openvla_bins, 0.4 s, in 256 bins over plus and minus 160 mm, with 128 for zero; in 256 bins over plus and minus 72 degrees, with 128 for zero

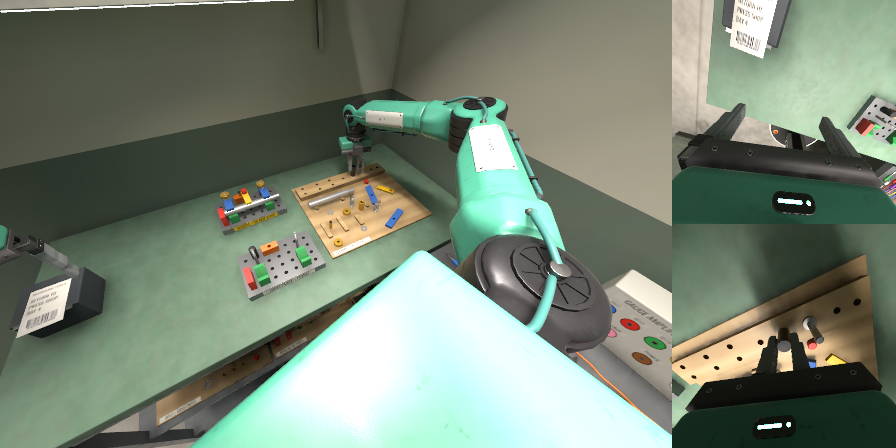R 69 -225 886, 0 66 75, 97 -18 15, 19. L -511 109 366, 0 66 75, 77 -48 43, 110. Base. Head -40 48. Camera 1441, 0 -66 -75

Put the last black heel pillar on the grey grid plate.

126 118 112 128 128 128 0 128 128 128 128 128 128 255 128 128 128 128 128
